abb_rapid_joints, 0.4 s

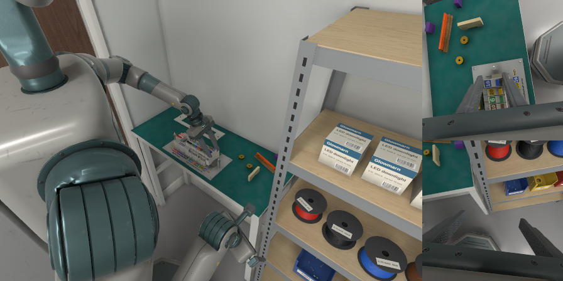R joints -18 9 -17 143 1 -95 20, 373 -161 133, 46 12 -88, 3 -99 -12, 128. L joints 44 63 -79 114 -124 50 164, 501 295 96, 24 -28 -93, -93 -33 -14, 44. Torso joints 901. Base. Camera 122 -442 883, 34 67 -66, 87 -49 -5
T_ROB_R: MoveAbsJ [-17.7,8.9,-16.8,143.1,0.6,-95.0,19.7], vmax, fine, tool0;
T_ROB_R: g_MoveTo 128.0;
T_ROB_L: MoveAbsJ [44.5,62.8,-79.1,114.1,-124.1,50.0,163.6], vmax, fine, tool0;
T_ROB_L: g_MoveTo 44.4;
Set_torso [900.5];
Set_base [0.0,0.0,0.0];

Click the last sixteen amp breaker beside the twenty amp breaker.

T_ROB_L: MoveAbsJ [43.9,62.8,-79.2,113.5,-124.4,49.2,163.2], vmax, fine, tool0;
T_ROB_L: g_MoveTo 31.1;
Set_base [0.0,-0.2,0.0];
